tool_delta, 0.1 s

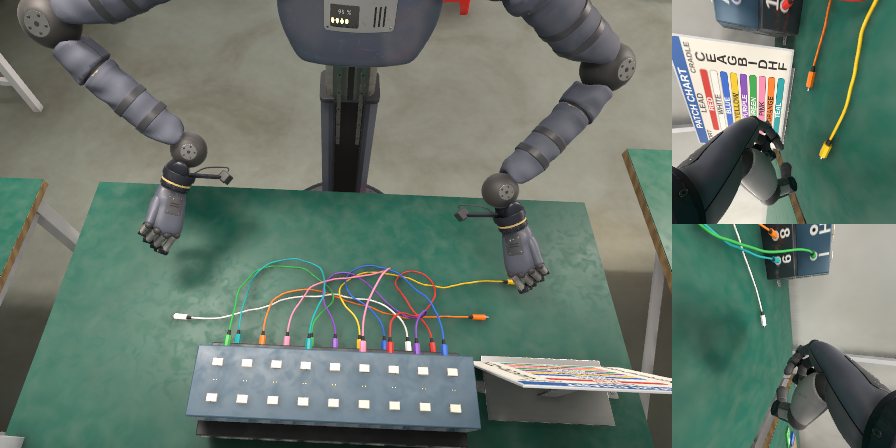R -387 851 431, -67 72 -15, 22 0 -98, 10, tips 18 30 106, 18 64 107, 6 44 74, -10 40 66, -21 39 60. L 453 889 365, 68 72 -14, 21 0 98, 10, tips 18 -29 106, 17 -66 108, 6 -43 74, -10 -40 66, -22 -39 59. Base. Camera 1760, 2 87 49, 100 -2 0

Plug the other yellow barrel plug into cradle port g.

R500500500500500500501t500500500i500500500m500500500r500500500l500500500 L522504509495500495500t500500500i500500500m500500500r500500500l501500499 B500500500
